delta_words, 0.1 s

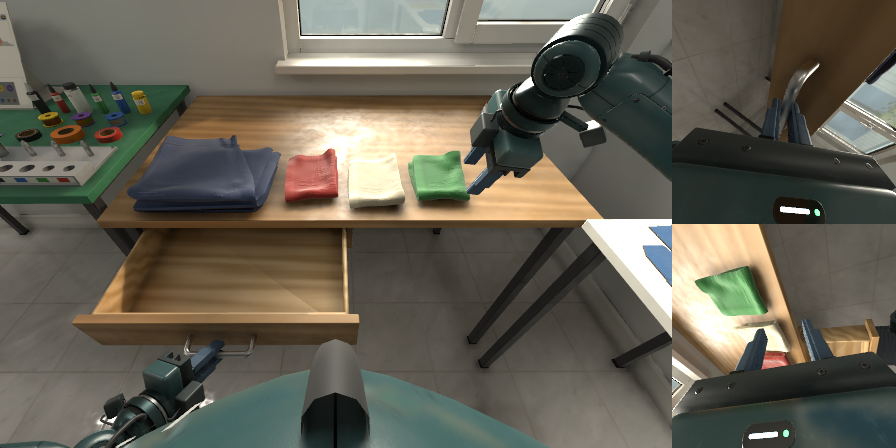R 231 289 401, -6 94 35, -10 34 -94, 50. L -220 549 206, 34 45 82, -1 -88 48, 12. Base. Head 0 46. Camera 1228, 0 72 70, 100 0 0

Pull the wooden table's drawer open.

R right 0 L left 1 down 1 near 6 tipaway 0 close 6 B500500500
